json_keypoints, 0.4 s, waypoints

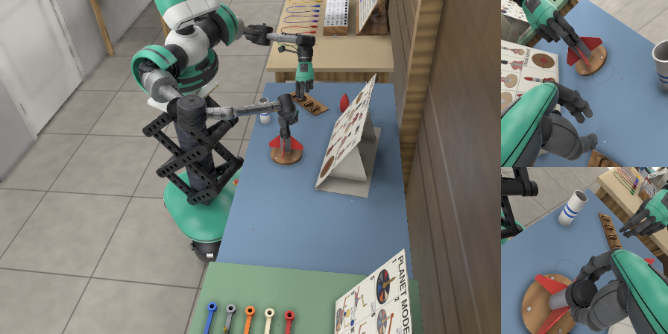R 492 -35 118, 1 -1 -100, -45 89 -1, 33, tips 14 21 124, 25 69 125, 6 70 125, -9 41 57, -22 41 52. L 439 226 120, 0 0 -100, -35 94 0, 23, tips 15 -28 124, 24 -66 125, 6 -66 125, -10 -40 66, -22 -39 60. Base. Camera 1163 -1250 1193, -43 61 -67, 86 50 -10
{"right": {"points": [491.3, -34.5, 237.7, 504.0, -59.1, 117.9, 479.9, -11.4, 117.5], "thumb": [13.6, 21.2, 124.1], "index": [24.5, 69.3, 125.2], "middle": [5.9, 70.1, 125.0], "ring": [-9.5, 41.2, 57.4], "little": [-21.6, 41.2, 52.2]}, "left": {"points": [438.3, 226.1, 240.1, 431.1, 246.3, 120.1, 446.2, 205.8, 120.1], "thumb": [14.9, -27.6, 124.4], "index": [23.8, -65.8, 125.2], "middle": [6.0, -65.9, 125.1], "ring": [-10.1, -40.1, 65.9], "little": [-21.7, -38.7, 59.5]}, "base": [0.0, 0.0, 0.000]}

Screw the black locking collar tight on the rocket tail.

{"right": {"points": [490.1, -35.5, 238.3, 485.3, -54.2, 118.3, 496.6, -17.1, 118.3], "thumb": [18.6, 49.2, 115.1], "index": [22.5, 56.3, 122.0], "middle": [5.2, 56.5, 120.1], "ring": [-10.5, 42.2, 56.4], "little": [-21.6, 42.2, 51.2]}, "left": {"points": [438.1, 226.1, 240.7, 430.9, 246.4, 120.7, 446.1, 205.9, 120.7], "thumb": [15.0, -27.4, 124.5], "index": [23.8, -65.9, 125.2], "middle": [6.0, -66.0, 125.0], "ring": [-10.1, -40.2, 66.0], "little": [-21.5, -38.7, 59.5]}, "base": [0.0, -0.2, 0.000]}
